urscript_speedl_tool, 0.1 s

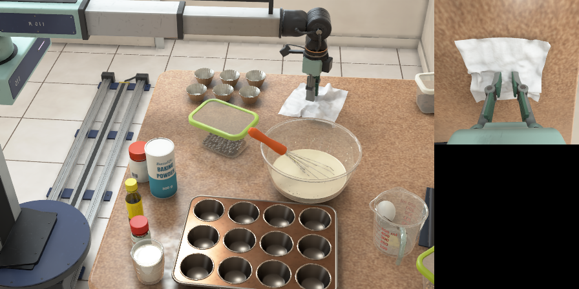R 253 1053 1528, 0 100 0, 45 0 90, 20. Base. Camera 1988, -2 63 78, 100 3 0

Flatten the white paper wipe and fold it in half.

speedl(in_tool([0.013, 0.017, 0.055, 0.00, 0.01, -0.03]), a=5)
rq_move(200)
set_base([0.000, 0.000, 0.00])
